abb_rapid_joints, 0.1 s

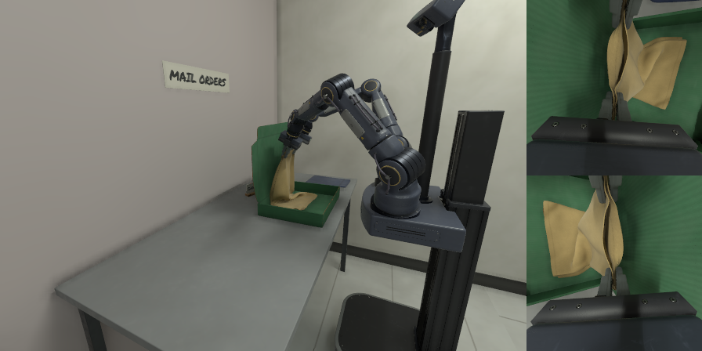R joints 14 26 17 91 -25 40 -82, 586 -229 281, 44 18 -88, 89 2 45, 7. L joints -30 49 8 74 -36 45 -40, 586 -101 281, 42 -21 -88, -90 -1 -43, 7. Torso joints 555. Base. Camera 111 1079 520, 44 -86 -27, -89 -45 -2
T_ROB_R: MoveAbsJ [13.8,26.5,17.3,90.8,-24.8,39.5,-82.1], vmax, fine, tool0;
T_ROB_R: g_MoveTo 6.5;
T_ROB_L: MoveAbsJ [-29.8,49.0,7.6,73.6,-35.8,44.9,-40.0], vmax, fine, tool0;
T_ROB_L: g_MoveTo 6.8;
Set_torso [555.4];
Set_base [0.0,0.0,0.0];

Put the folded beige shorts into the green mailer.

T_ROB_R: MoveAbsJ [15.0,26.1,17.7,90.5,-24.1,39.9,-83.5], vmax, fine, tool0;
T_ROB_R: g_MoveTo 4.6;
T_ROB_L: MoveAbsJ [-30.5,49.8,7.5,72.3,-35.8,45.5,-39.6], vmax, fine, tool0;
T_ROB_L: g_MoveTo 3.6;
Set_base [-0.1,-0.1,0.0];
